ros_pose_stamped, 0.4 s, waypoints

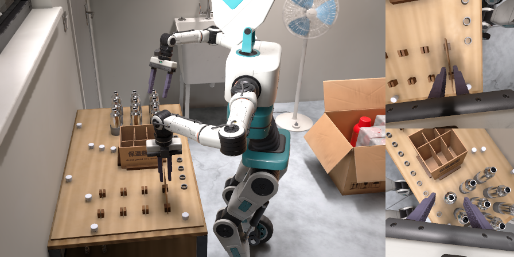R 505 -95 218, 14 36 -92, 94 -35 0, 78. L 314 423 124, 0 0 -100, -93 -36 0, 20. Base. Camera -96 1693 1145, 20 -83 -51, -97 -23 0
right_pose: {position: {x: 0.5054, y: -0.0952, z: 0.2180}, orientation: {x: -0.805, y: -0.559, z: -0.163, w: 0.113}}
right_gripper: {position: 0.0780}
left_pose: {position: {x: 0.3144, y: 0.4231, z: 0.1240}, orientation: {x: 0.824, y: -0.567, z: -0.001, w: 0.003}}
left_gripper: {position: 0.0198}
base: {forward: 0.0000, left: 0.0000, turn_left: 0.000}

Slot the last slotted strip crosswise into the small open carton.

right_pose: {position: {x: 0.5054, y: -0.0952, z: 0.2179}, orientation: {x: -0.805, y: -0.560, z: -0.163, w: 0.113}}
left_pose: {position: {x: 0.3144, y: 0.4233, z: 0.1078}, orientation: {x: 0.825, y: -0.565, z: 0.000, w: 0.001}}
base: {forward: 0.0000, left: 0.0001, turn_left: 0.000}
